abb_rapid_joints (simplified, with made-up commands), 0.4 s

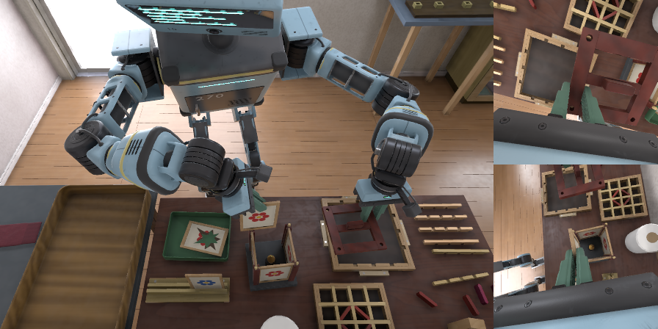R joints 128 19 -73 79 -77 81 -24, 583 11 316, 4 52 -85, 100 -9 -1, 5. L joints 116 43 -65 84 -103 101 32, 621 294 220, 14 -2 -99, -9 -100 1, 21. Torso joints 296. Base. Camera 901 -80 924, -58 11 -81, 20 98 -1
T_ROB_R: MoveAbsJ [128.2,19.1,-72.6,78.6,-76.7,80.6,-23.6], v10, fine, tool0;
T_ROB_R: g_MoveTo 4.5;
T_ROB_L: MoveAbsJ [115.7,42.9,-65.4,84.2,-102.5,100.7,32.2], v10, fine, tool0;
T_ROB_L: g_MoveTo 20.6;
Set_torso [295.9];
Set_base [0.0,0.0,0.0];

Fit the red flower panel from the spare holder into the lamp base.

T_ROB_R: MoveAbsJ [127.9,15.4,-73.5,78.3,-78.3,78.7,-20.7], v100, fine, tool0;
T_ROB_R: g_MoveTo 5.2;
T_ROB_L: MoveAbsJ [115.6,43.0,-65.4,84.3,-102.5,100.7,32.2], v10, fine, tool0;
T_ROB_L: g_MoveTo 0.0;
